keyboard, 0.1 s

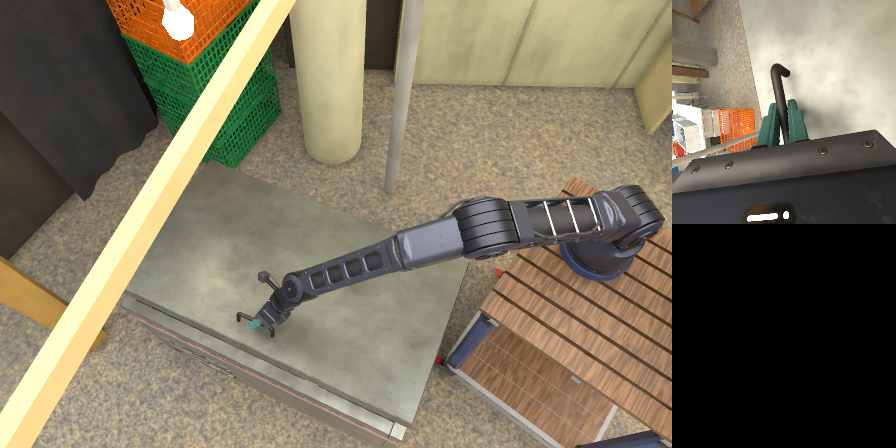R -257 1434 433, -64 74 -21, 35 52 78, 12. Camera 2269, -2 89 46, 100 2 0

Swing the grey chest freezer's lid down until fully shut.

> a1 f18 s5 i1 x12
